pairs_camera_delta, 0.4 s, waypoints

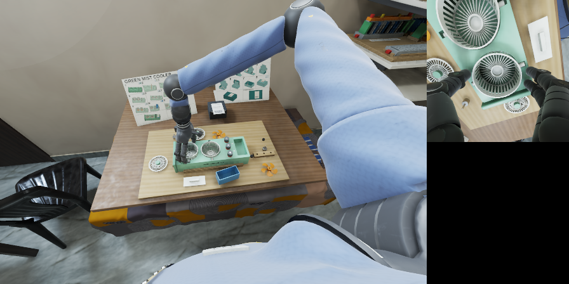R -129 39 848, 0 64 77, -33 72 -60, 114, tips 0 -68 176, 15 67 178, -15 69 178. Base. Head -18 50. Camera 1588, 0 -64 -77

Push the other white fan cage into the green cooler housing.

position x=-1 y=-9 z=-12 rotation rx=+0.0 ry=+0.1 rz=+0.1 grip=-1 thumb thumb_x=+0 thumb_y=-1 thumb_z=+0 index index_x=+0 index_y=+0 index_z=+0 middle middle_x=+0 middle_y=-3 middle_z=+0 | base forward=+0 left=+0 turn_left=+0.0 | head pan=-0.1 tilt=+0.0
